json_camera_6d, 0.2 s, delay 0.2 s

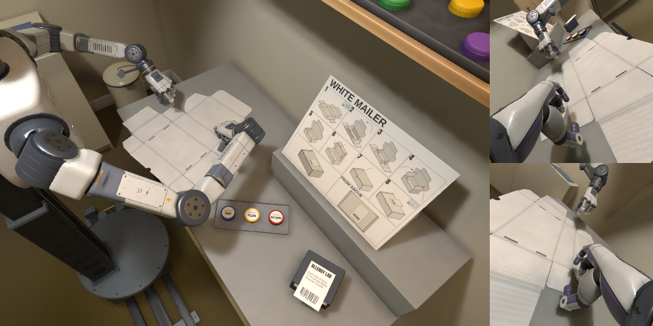R -77 -73 1195, -9 47 88, -63 -71 32, 30, tips 16 16 107, 16 78 108, 6 43 75, -10 41 66, -22 40 59. L -331 -249 1315, 11 63 77, -77 -43 47, 30, tips 16 -16 107, 16 -78 108, 6 -44 74, -10 -40 66, -22 -39 59. Base. Camera 997, 0 -57 -82
{"right": {"position": [-0.077, -0.073, 1.195], "rotation": [-0.768, 0.525, -0.366, -0.634, -0.706, 0.315], "gripper": 0.030, "thumb": [0.016, 0.016, 0.107], "index": [0.016, 0.078, 0.108], "middle": [0.006, 0.043, 0.075], "ring": [-0.010, 0.041, 0.066], "little": [-0.022, 0.040, 0.059]}, "left": {"position": [-0.331, -0.249, 1.315], "rotation": [-0.624, 0.643, -0.444, -0.774, -0.429, 0.465], "gripper": 0.030, "thumb": [0.016, -0.016, 0.107], "index": [0.016, -0.078, 0.108], "middle": [0.006, -0.044, 0.074], "ring": [-0.010, -0.040, 0.066], "little": [-0.022, -0.039, 0.059]}, "base": [0.000, 0.000, 0.000]}

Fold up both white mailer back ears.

{"right": {"position": [-0.076, -0.045, 1.232], "rotation": [-0.768, 0.526, -0.365, -0.634, -0.706, 0.316], "gripper": 0.029, "thumb": [0.016, 0.016, 0.107], "index": [0.016, 0.077, 0.108], "middle": [0.006, 0.043, 0.074], "ring": [-0.010, 0.041, 0.066], "little": [-0.021, 0.040, 0.059]}, "left": {"position": [-0.327, -0.222, 1.351], "rotation": [-0.627, 0.642, -0.442, -0.771, -0.432, 0.467], "gripper": 0.030, "thumb": [0.016, -0.016, 0.107], "index": [0.016, -0.078, 0.108], "middle": [0.006, -0.044, 0.074], "ring": [-0.010, -0.040, 0.066], "little": [-0.021, -0.039, 0.059]}, "base": [0.000, 0.000, 0.000]}
